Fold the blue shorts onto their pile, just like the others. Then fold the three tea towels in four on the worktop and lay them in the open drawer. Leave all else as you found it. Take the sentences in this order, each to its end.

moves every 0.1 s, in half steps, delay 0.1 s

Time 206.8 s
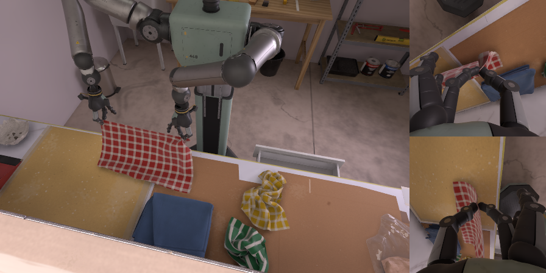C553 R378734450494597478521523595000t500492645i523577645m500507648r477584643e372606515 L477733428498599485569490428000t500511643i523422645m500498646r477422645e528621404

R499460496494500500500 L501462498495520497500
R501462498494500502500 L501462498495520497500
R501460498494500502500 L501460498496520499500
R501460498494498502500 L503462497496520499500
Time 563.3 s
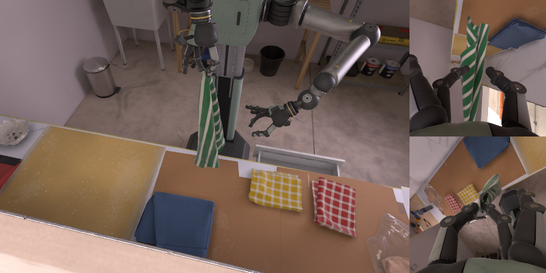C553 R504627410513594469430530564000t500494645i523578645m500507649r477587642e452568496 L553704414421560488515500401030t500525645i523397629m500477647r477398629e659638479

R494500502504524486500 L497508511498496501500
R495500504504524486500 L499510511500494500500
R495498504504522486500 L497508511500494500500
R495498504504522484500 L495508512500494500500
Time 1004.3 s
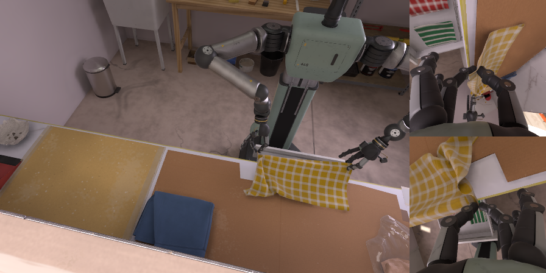C553 R568758426502589454410522538000t500492646i523578645m500509648r477578646e503669487 L673758402444578474480456412000t500507645i523423645m500491648r477423646e773673460

R490446488509500487500 L497446488503498497500
R493444490508498485500e489468528 L497442488503498497500
R493444490507498488500e496478516 L497442488503500497500e494478487
R493444490507500490500e494478516 L497444488
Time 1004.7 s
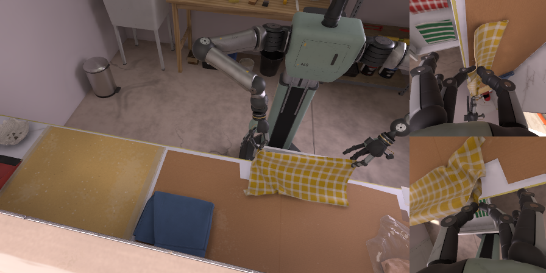C553 R567746423511591460412528539000t500492646i523578645m500509648r477578646e501663493 L672746399446580475480459411000t500507645i523423645m500491648r477423646e772671459

R493444490505502490500e498474513 L497444488501498498500
R494444487504504493500 L497444488
R496444487504504493500 L496444487501500498500
R496444487504504493500 L496444487501500498500
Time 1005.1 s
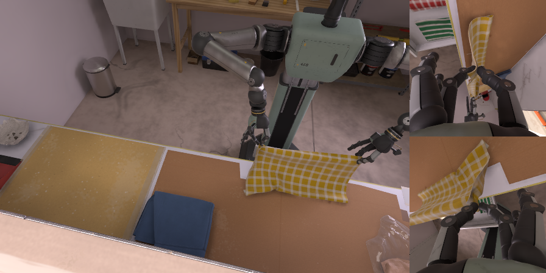C553 R566733420517591463416533542000t500492646i523578645m500509648r477578646e500657496 L671733396447581476480460411000t500507645i523423645m500491648r477423646e771666456

R494444487503504495500 L496444487501498498500
R494444487503504495500 L495442489501498498500
R497444490504504493500r500500499 L495442491501500498500
R496444493504504493500 L498444494501500498500e488472487
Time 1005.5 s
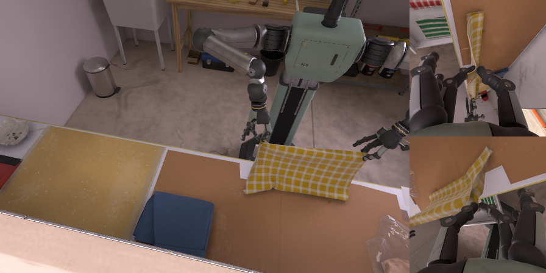C553 R565721417521592465419536546000t500492646i523578645m500509648r477577646e501652497 L670720393449583476480462410000t500507645i523423645m500491648r477423646e769662453

R496442495503504495500 L499444496501500498500
R498444499503504495500 L499442498
R501444502503504495500e505474503 L500442500502500499500
R499444504501504498500e504472505 L501442502
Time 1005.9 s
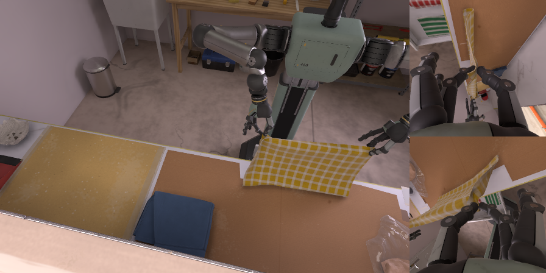C553 R565710416523591467421538549000t500492646i523578645m500509648r477577645e501649497 L670710392450583477480463410000t500507645i523423645m500491648r477423646e767658452

R499444504499504498500e504476505 L501444504502500499500
R499444504501504496500e506472507 L500444506504500499500
R500444506501504496500e509464510 L500444508
R500446506e510462512 L500446506
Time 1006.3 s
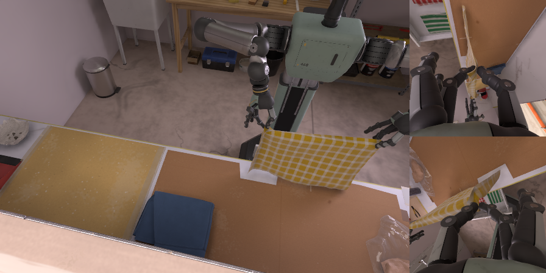C553 R565698417525591466424540551000t500492646i523578645m500509648r477578645e502643499 L670698393450584479479465409000t500507645i523423645m500491648r477423646e766653451

R500452508499502498500e510466512 L502452508502500499500
R500462508501504498500e507474508 L502462508
R500468508e506478507 L502468508
R500476506e506482507 L500476506
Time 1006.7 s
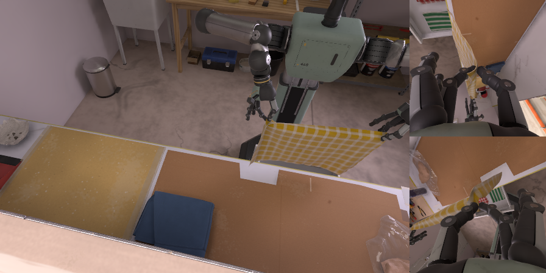C553 R565688418526591466426541553000t500492646i523578645m500509648r477578645e504636502 L671688394451584480479466408000t500507645i523423645m500491648r477423646e764649450

R499482504499500498500e505484509 L502482506
R501490504 L501490504
hold
hold
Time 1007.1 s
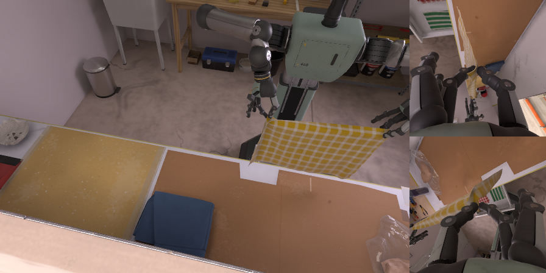C553 R565685418526590466426541553000t500492646i523578645m500509648r477578645e505633504 L671685395451584480479466408000t500507645i523423645m500491648r477423646e764648450

hold
hold
R499498504
L501498504
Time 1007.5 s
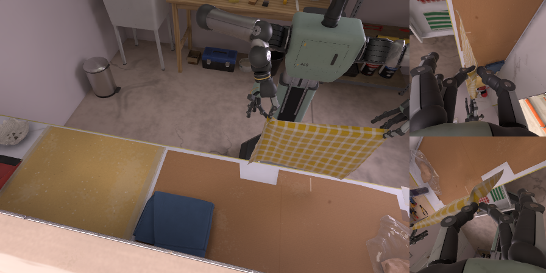C553 R565685418526590466426541553000t500492646i523578645m500509648r477578645e505633504 L671685394451584480479466408000t500507645i523423645m500491648r477423646e764648450

hold
hold
hold
hold
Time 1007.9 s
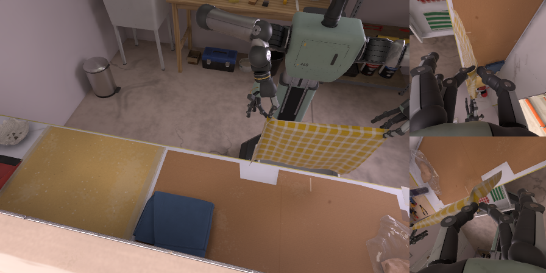C553 R565685418527590466426542553000t500492646i523578645m500509648r477578645e505633504 L671685395451584480479466408000t500507645i523423645m500491648r477423646e764648450

hold
hold
hold
hold
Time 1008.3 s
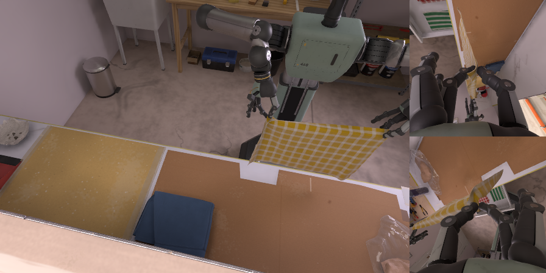C553 R565685418527590466426542553000t500492646i523578645m500509648r477578645e505633504 L671685395451584480479466408000t500507645i523423645m500491648r477423646e764648450

hold
hold
hold
hold
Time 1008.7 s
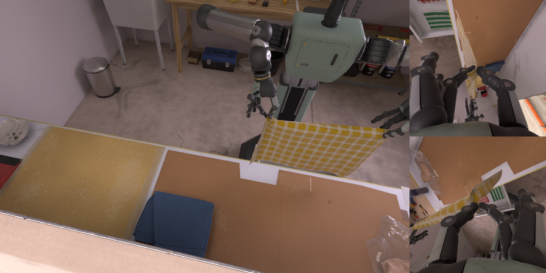C553 R565685418526590466426541553000t500492646i523578645m500509648r477578645e505633504 L671685395451584480479466408000t500507645i523423645m500491648r477423646e764648450

hold
hold
hold
hold
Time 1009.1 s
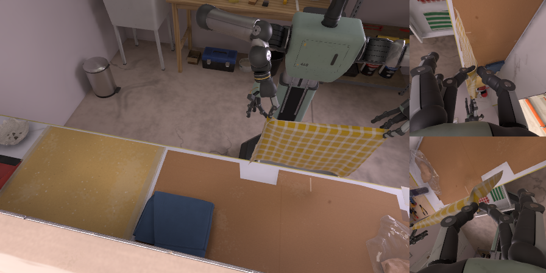C553 R565685418526590466426541553000t500492646i523578645m500509648r477578645e505633504 L671685395451584480479466408000t500507645i523423645m500491648r477423646e764648450

hold
hold
hold
hold
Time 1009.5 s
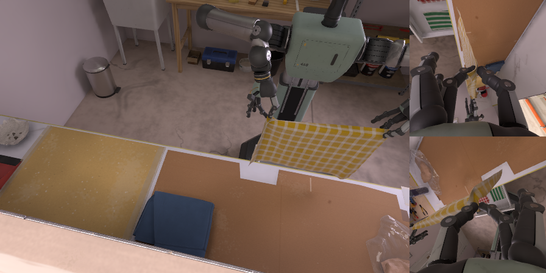C553 R565685418526590466426541553000t500492646i523578645m500509648r477578645e505633504 L671685395451584480479466408000t500507645i523423645m500491648r477423646e764648450

hold
hold
hold
hold
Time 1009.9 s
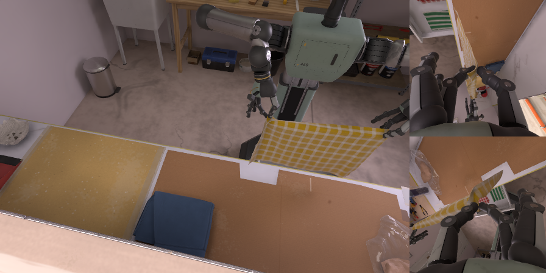C553 R565685418527590466426542553000t500492646i523578645m500509648r477578645e505633504 L671685395451584480479466408000t500507645i523423645m500491648r477423646e764648450

hold
hold
hold
hold
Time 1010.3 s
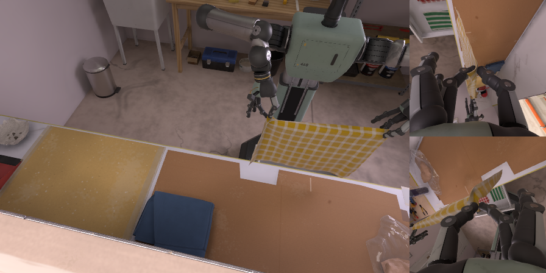C553 R565685418526590466426542553000t500492646i523578645m500509648r477578645e505633504 L671685395451584480479466408000t500507645i523423645m500491648r477423646e764648450

hold
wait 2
R500498508 L502498508502500499500
R501498512 L504498513
R503498518502500499500 L503498518502500499500
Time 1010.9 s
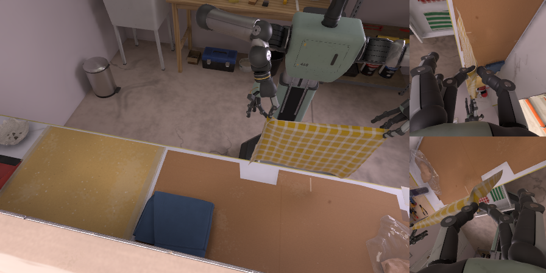C553 R565685419526590466426541553000t500492646i523578645m500509648r477578645e505633504 L671685395451585480479466408000t500507645i523423645m500491648r477423646e764648450

R504498522 L504498522502500499500
R505498524 L505498524504500501500
R505500526502500499500 L505498526504500501500
R507500529504500499500 L506500527504500501500
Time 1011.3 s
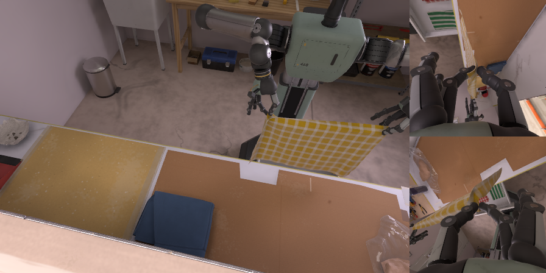C553 R566685423527591467426541553000t500492646i523578645m500509648r477578645e504634507 L672685399451585482479469407000t500507645i523423645m500491648r477423646e766649452

R505500532504498501500 L507500529506500500500
R505500530 L507500531506500498500e506492513
R507504529504498499500 L507502531506500498500
R508506533 L507506531506500500500
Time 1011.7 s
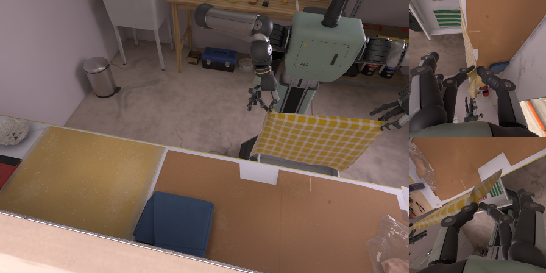C553 R567686429527591469426540554000t500492646i523578645m500509648r477578645e503634508 L673686405451586485479472406000t500507645i523423645m500491648r477423646e767649455

R508512533504500499500 L507512531506502500500
R507522531 L507522531506502500500
R507534531504498499500 L508534533506500500500
R504542528 L507544529504500501500
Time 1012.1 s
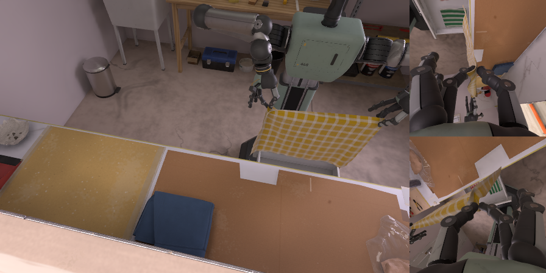C553 R569690436528592472426539554000t500492646i523578645m500509648r477578645e501638512 L675690412451586490479477405000t500507645i523423645m500491648r477423646e770652458

R505548524504498499500 L504548522504500501500
R503548516 L502548514504500501500
R500548508e496514501 L502546508504500501500
R499548504 L503546503505502503500
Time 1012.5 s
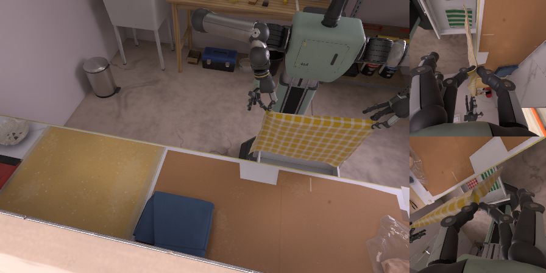C553 R570699440529592474425538554000t500492646i523578645m500509648r477578645e499642513 L676699416450586492479479404000t500507645i523423645m500491648r477423646e772656461

R502548506502500499500 L501548504
R502548506 L504550505502500501500
R499548504 L501548504502500501500
R499548502 L501548502
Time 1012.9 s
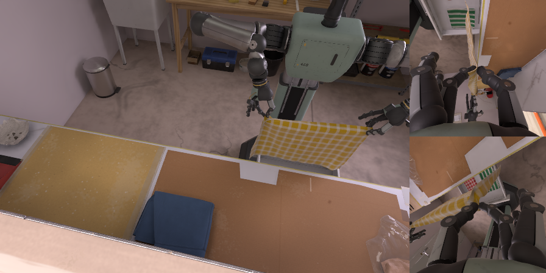C553 R570710440529593476425538555000t500492646i523578645m500509648r477578645e498646512 L676710416449586495478482404000t500507645i523423645m500491648r477423646e773660462

R498546501500500500500 L502548499501500502500
R498548494 L500548494499500502500
R497548488e501510483 L497548488t500487494m500523488
R495548483t500517492m500477488 L495546483498500501500
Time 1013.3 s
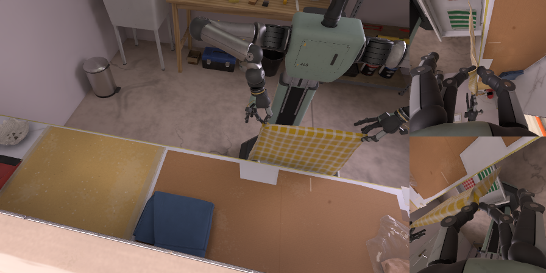C553 R570723439529593476425538555000t500492646i523578645m500509648r477578645e497650509 L676723415448585496478482404000t500507645i523423645m500491648r477423646e774664462

R493546477t500519490m500473486 L496546478496500499500
R493540475t500521489m500470483 L495540474t500484492i500499500m500527485
R492534473t500523487m500467480 L494534473498498501500t500482491m500530483
R492528473t500525485m500464477 L494526473t500480489m500533480
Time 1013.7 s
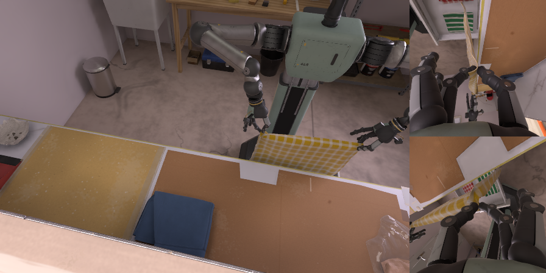C553 R568731434529593476425538555000t500492646i523578645m500509648r477578645e498652506 L675732410448585495478481404000t500507645i523423645m500491648r477423646e772665459

R494522473t500520489i500499500m500471484r500499501 L494522473498500501500t500482491m500530483
R495510483t500515493i500498501m500479490r500498501 L497512482t500484491m500528484
Ri500499500r500499501 Lt500488494m500522489r500501500
hold
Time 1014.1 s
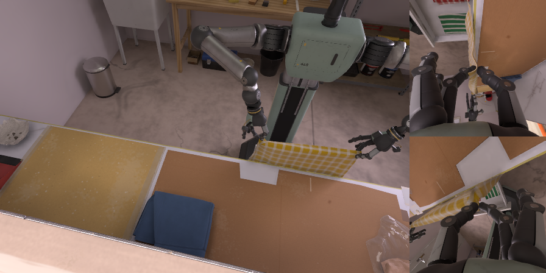C553 R567737428529593476425538555000t500492646i523577646m500509648r477577645e499654501 L673737404447585494478480405000t500507645i523422645m500491648r477423646e770665455

Rr500501500
Lr500499499
Ri500501500
L500498500
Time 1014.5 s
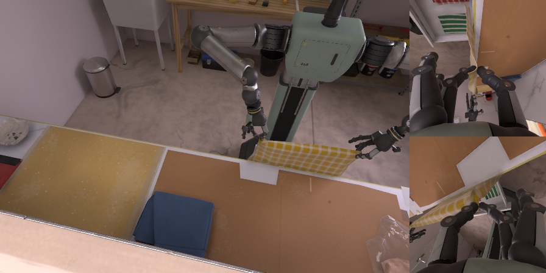C553 R567736429529593476425538555000t500492646i523577645m500509648r477577645e499654501 L674737405447585494478479405000t500507645i523422645m500491648r477424646e770665455

Li500500499
hold
hold
hold
